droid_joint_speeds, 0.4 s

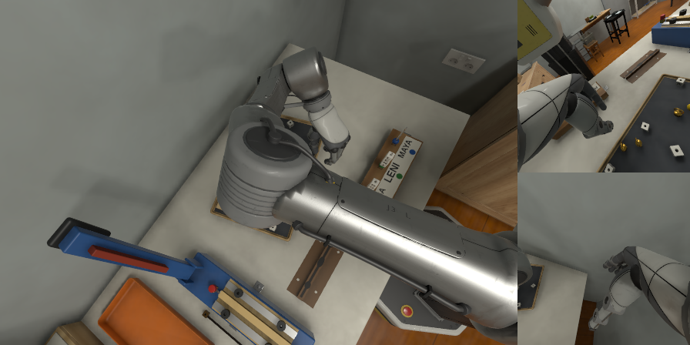R joints 108 49 -65 88 -100 92 -118, 623 -41 461, 0 0 -100, 100 0 0, 104, tips 9 -10 133, 25 112 135, 7 113 135, -11 113 131. L joints 92 49 -112 87 -51 87 46, 501 199 114, -1 13 -99, 100 4 0, 14, tips 15 -30 134, 16 -72 135, 7 -47 80, -11 -43 71. Torso joints 708. Camera 331 442 778, 34 -12 -93, -63 -77 -13

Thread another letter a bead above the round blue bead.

[0.00, 0.00, 0.00, 0.00, 0.00, 0.00, 0.00, 0.00, 0.000, 0.000, 0.000, 0.000, 0.000, 0.000, 0.000, 0.000, 0.000, 0.000, 0.000, 0.000, -0.13, -0.08, -0.11, -0.60, -0.20, 0.22, -0.74, 0.88, 0.000, 0.000, 0.000, 0.000, 0.000, 0.000, 0.000, 0.000, 0.000, 0.000, 0.000, 0.000, -0.001]
